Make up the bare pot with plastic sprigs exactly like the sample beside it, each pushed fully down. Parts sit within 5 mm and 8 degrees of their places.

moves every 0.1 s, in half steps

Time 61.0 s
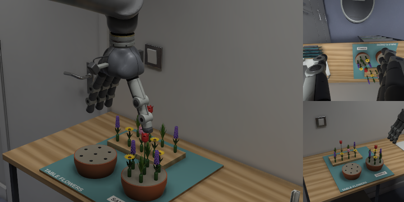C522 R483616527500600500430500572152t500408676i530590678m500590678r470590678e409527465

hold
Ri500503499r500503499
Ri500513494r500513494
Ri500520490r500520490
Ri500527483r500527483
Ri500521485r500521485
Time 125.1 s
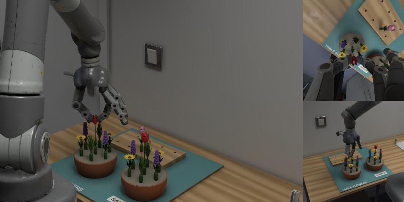C522 R456655607505600500600495499008t500484674i530595676m500516676r470599675e432532527

R500522498
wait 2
R500510498t500512495m500480492
R498502498t500499500m500499500
R500502498t500499500m500501500
R500500498t500498500m500502500
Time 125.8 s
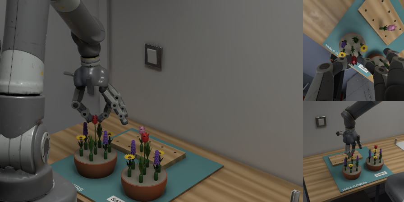C522 R456655607505600500600495499013t500482675i530595676m500518677r470599675e432532527

R500486498t500497500m500502500
R498468498500500502500t500491500i500508496m500507500r500507496
R489450493t500484500i500515492m500514500r500514491
R474444486500500502500t500487501i500522487m500511501r500515491
R451452473500500502500t500491501i500516490r500514490
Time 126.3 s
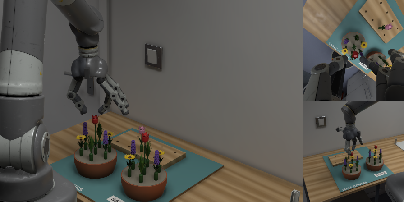C522 R454645605504600500600496499038t500469675i530609668m500530677r470611668e431529520

R431466460499500504500i500511492r500513490
R422478456i500508493
R422486456501500504500i500507495r500506495
R429492459
R440496464
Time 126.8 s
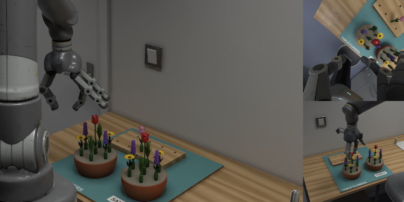C522 R434639594501600501600499499043t500466676i530625657m500532678r470624658e428526505

R455500473r500501499
R467500482
R483500492499500504500
hold
Rr500502498
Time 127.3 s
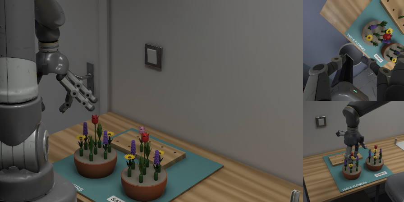C522 R426639590500600501600500499043t500466676i530624657m500532678r470623658e428525501

hold
hold
hold
hold
hold
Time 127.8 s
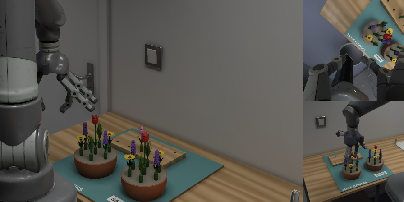C522 R426639590500600500600500499043t500466676i530624657m500532678r470623659e428525501

hold
hold
hold
hold
hold
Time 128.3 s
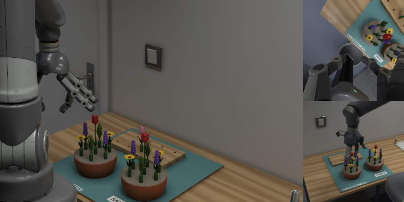C522 R426639590500600500600500499043t500466676i530624657m500532678r470623659e428525501

done
